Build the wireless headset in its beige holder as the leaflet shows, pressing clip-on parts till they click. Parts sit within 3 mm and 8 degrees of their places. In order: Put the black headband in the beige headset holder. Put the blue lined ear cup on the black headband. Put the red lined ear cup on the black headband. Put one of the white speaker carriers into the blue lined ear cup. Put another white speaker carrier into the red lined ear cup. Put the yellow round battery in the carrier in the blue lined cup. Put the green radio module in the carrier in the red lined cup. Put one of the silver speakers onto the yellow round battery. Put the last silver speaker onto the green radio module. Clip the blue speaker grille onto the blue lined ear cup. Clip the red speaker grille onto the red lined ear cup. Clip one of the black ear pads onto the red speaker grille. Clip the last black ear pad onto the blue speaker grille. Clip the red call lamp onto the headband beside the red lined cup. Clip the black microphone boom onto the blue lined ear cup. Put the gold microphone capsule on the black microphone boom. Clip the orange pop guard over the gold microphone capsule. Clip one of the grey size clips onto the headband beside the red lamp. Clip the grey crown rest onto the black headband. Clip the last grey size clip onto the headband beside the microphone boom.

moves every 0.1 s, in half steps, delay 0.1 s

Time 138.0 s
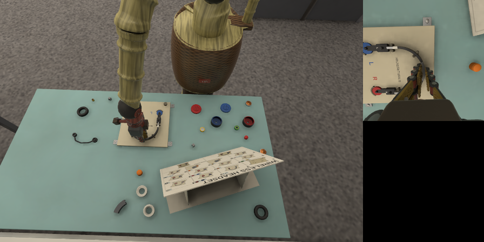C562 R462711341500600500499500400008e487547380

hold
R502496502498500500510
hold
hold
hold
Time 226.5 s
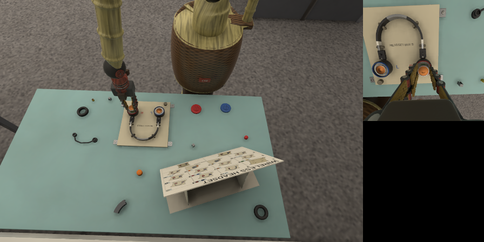C562 R445702379501600500400501502031e470533401

hold
R502494502
hold
hold
hold
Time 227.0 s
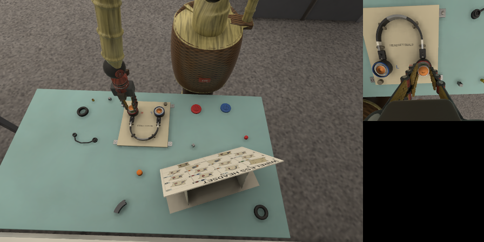C562 R444702379501600500400501502031e470533401

R502504502
R502510502
R504510501
R502504502
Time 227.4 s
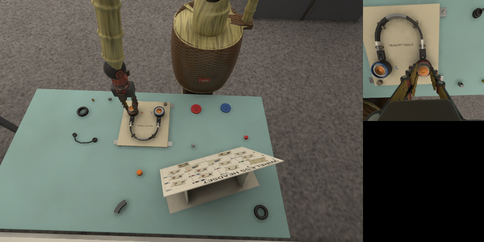C562 R445704379501600500400501502031e470534400

hold
R503498504
hold
R502498502
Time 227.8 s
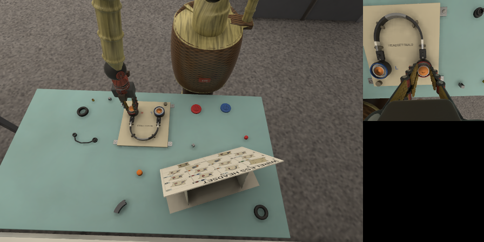C562 R445704379501600500400501502031e469535400

hold
hold
R502496502500500500510
hold
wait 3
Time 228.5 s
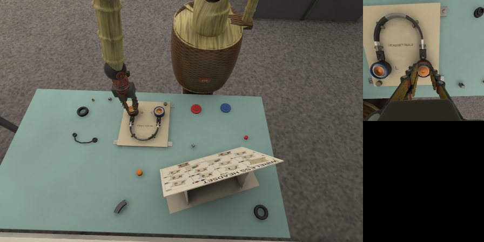C562 R445704379501600501400501502032e469535400

hold
hold
hold
R523482504500500500529
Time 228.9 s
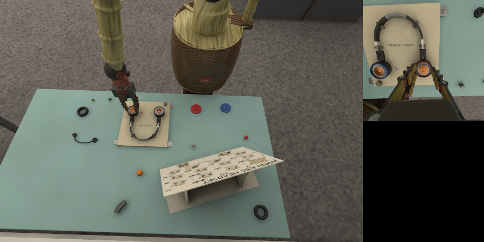C562 R445704379501600501400501502042e469535400

R550468505
R583468507
R607480509
R620492513
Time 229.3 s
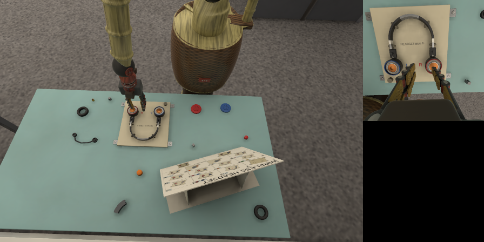C562 R456700380500600501400500502051e475530399

R620496511
R620500511
R620498511
R620498513
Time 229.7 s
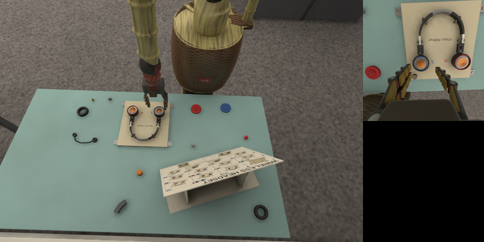C562 R481699382500600501400500502071e487526394

R620498511
R620498511
R620496509
R620496511
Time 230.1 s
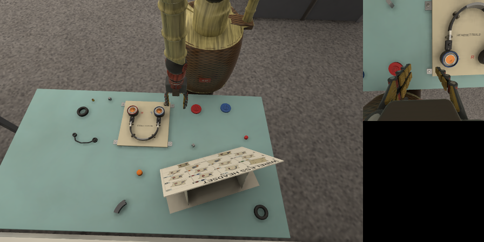C562 R505699385500600501400500502071e503526387

R620498511
R622498510
R621498508
R622498510
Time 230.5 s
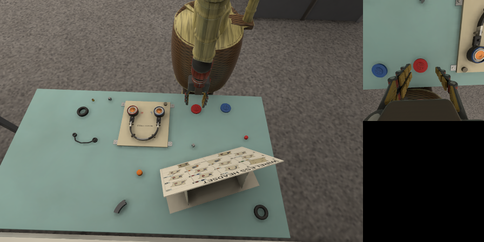C562 R529699387499600501400499502071e526525381

R620498513
R620498511
R618500509
R613510508
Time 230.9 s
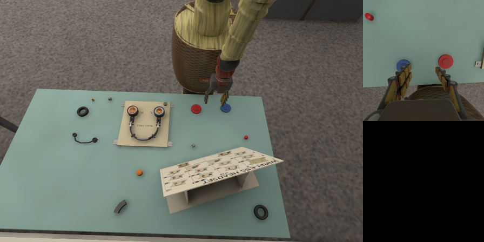C562 R554699389498600501400498502071e552526381

R603522508
R574536507
R543542502
R514530501
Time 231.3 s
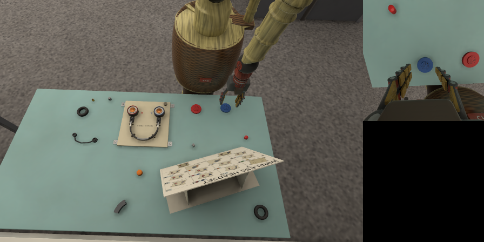C562 R572705391498600501400498502071e574530385

R502510500500500498500
Re507504480
hold
hold
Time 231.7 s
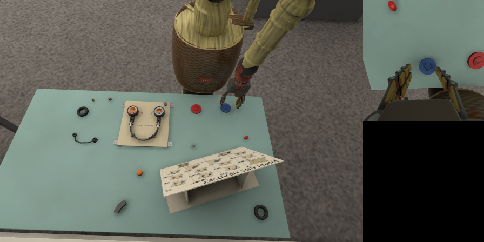C562 R573708390499600501400499502071e577534382

R486510499
R473522497
R475530498
R488530500
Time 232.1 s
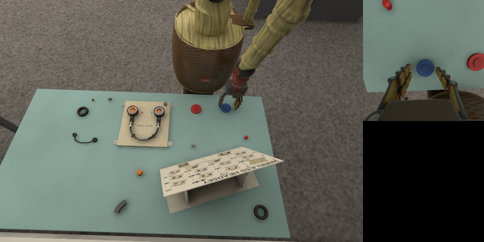C562 R570711390499600501400499502071e575537379

R498518500
R500506502
hold
R496496503500500500460
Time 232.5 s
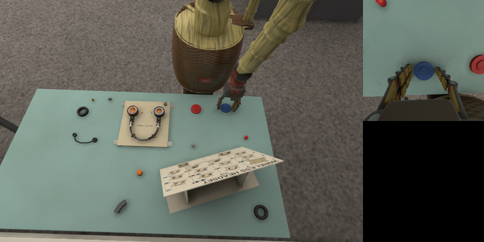C562 R570715390499600501400499502071e576542376

R496496503500500500460
R498498500500500500460
hold
R500498502500500498460
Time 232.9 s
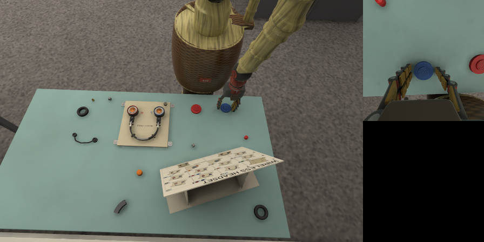C562 R570715390499600501400499502067e575542376

R498498502500500500460
R496498503500500500460
R498498502500500500490
R498494502500500500490
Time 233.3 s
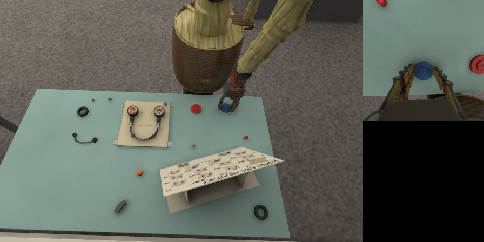C562 R570714390500600501400500502056e575542376

R498474502500500500490
R496450501
R488434502
R476434500
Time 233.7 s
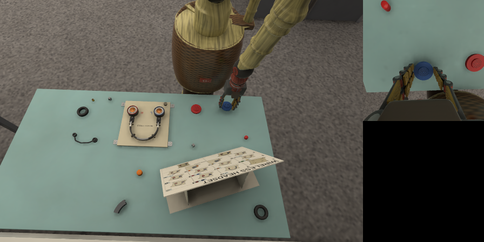C562 R569708390500600501400500502056e574537379

R444446496
R413462490
R390480488
R382492487
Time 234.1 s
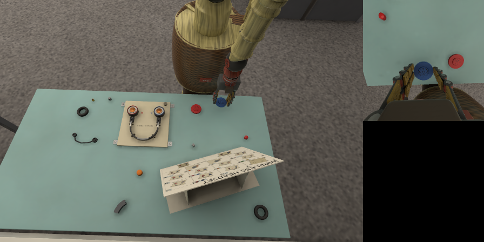C562 R557698388501600501400501502056e560525382

R380496489
R380496487
R382498487
R382498487
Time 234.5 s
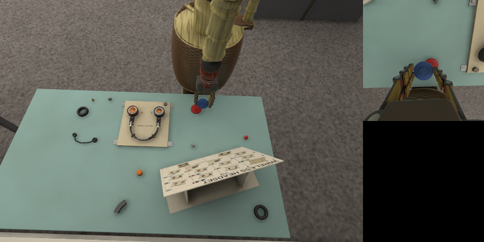C562 R533698385502600501400502502056e534524381

R382498487
R381498485
R382498487
R384498487
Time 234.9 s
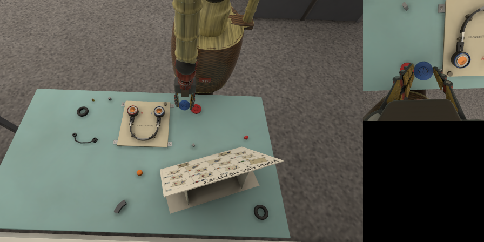C562 R509698382501600501400501502056e512524385

R384500489
R388504486
R406512489
R431516492
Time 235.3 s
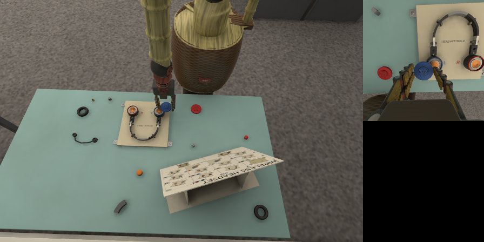C562 R486699379501600501400501502056e495526390

R465516498
R490508500
R502502500
hold
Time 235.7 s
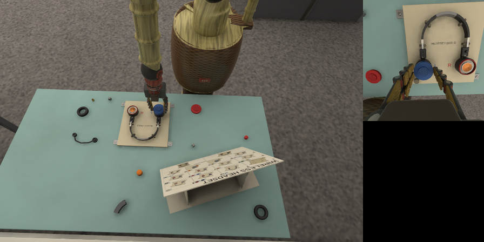C562 R480702379500600501400500502056e489529391

hold
hold
hold
R500504502
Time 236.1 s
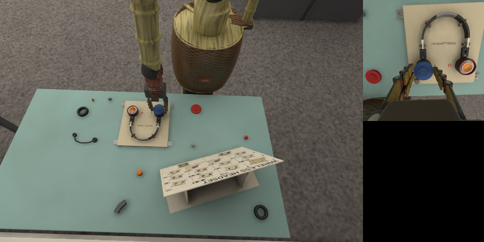C562 R480703379500600501400500502056e489530391

R502508502
R502510502
R502506502
R500502502
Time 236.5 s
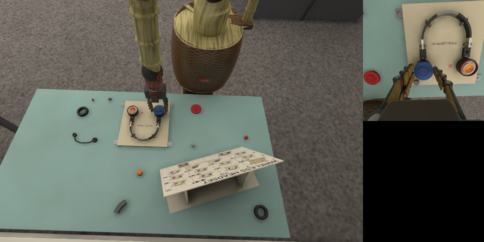C562 R480705378500600501400500502056e488531390

hold
R502498502
R502498502
hold
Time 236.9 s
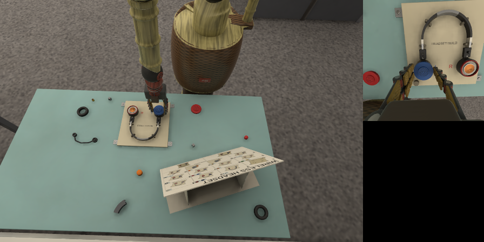C562 R480705379500600501400500502056e488532390

hold
R502498502
R502502502
R502506502
R500508502
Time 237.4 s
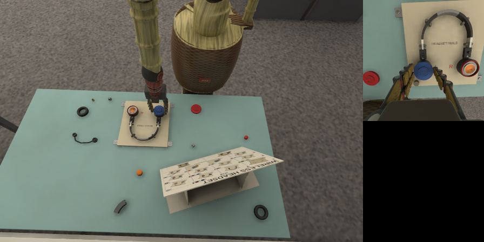C562 R480706379500600501400500502056e488532390

R500512502
R500516502
R500518502
R502514502
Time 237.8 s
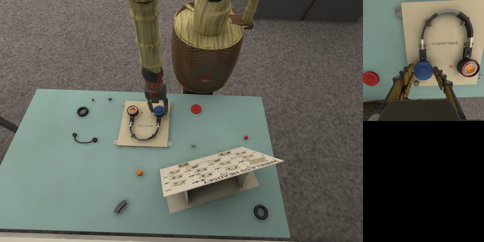C562 R480706379500600501400500502056e487533389

R502502502
R502490502
R502488502
R502488502
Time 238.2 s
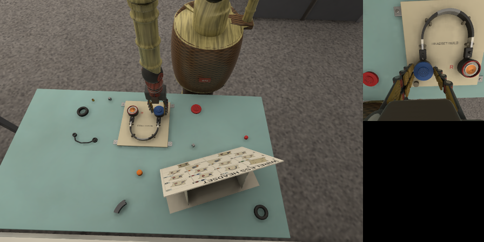C562 R480706378500600501400500502056e488533389

hold
hold
hold
R500496502
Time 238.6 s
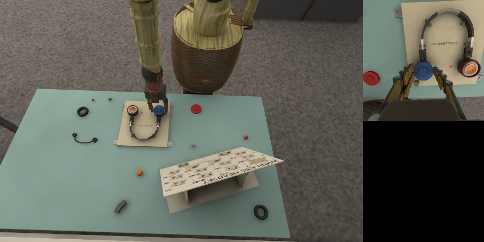C562 R480705378501600501400500502056e488532390

hold
hold
hold
R502502502
R502506502498500500510
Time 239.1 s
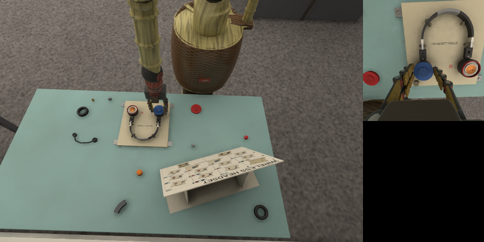C562 R480705379501600501400501502056e488532390

hold
R500500502
hold
hold
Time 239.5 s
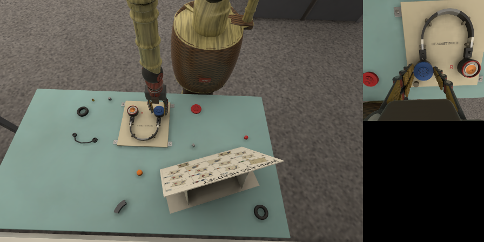C562 R480707378500600501400500502058e487533389

R502496502500500500500
R502492502
R502472502
R507454503500500500505
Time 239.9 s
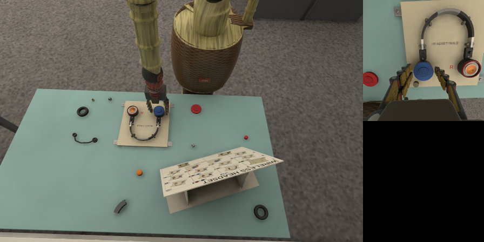C562 R479707378500600501400500502066e487533389

R530452507
R559464514
R586480517
R605490517
